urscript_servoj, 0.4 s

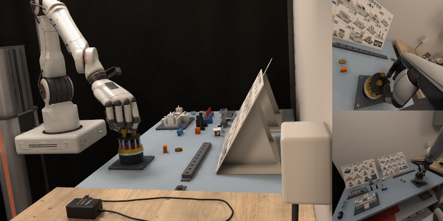R joints 41 -4 134 25 14 -37, 465 -291 115, 5 -2 -100, 84 -54 5, 11, tips 19 41 156, 25 85 157, 9 62 105, -14 58 94, -30 56 84. Torso joints 506. Base. Camera 939 -1483 424, -26 95 -19, 96 25 -9
servoj([0.7092, -0.0644, 2.3333, 0.4293, 0.2383, -0.6458])
rq_move(234)
set_thumb([0.019, 0.041, 0.156])
set_index([0.025, 0.085, 0.157])
set_middle([0.009, 0.062, 0.105])
set_ring([-0.014, 0.058, 0.094])
set_little([-0.030, 0.056, 0.084])
set_torso([0.506])
set_base([0.000, 0.000, 0.0000])

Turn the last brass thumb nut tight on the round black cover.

servoj([0.7526, -0.1248, 2.4014, 0.5498, 0.2438, -0.7977])
rq_move(251)
set_thumb([0.027, 0.050, 0.154])
set_index([0.025, 0.086, 0.157])
set_middle([0.008, 0.062, 0.105])
set_ring([-0.014, 0.058, 0.093])
set_little([-0.029, 0.056, 0.084])
set_base([0.001, 0.000, 0.0021])
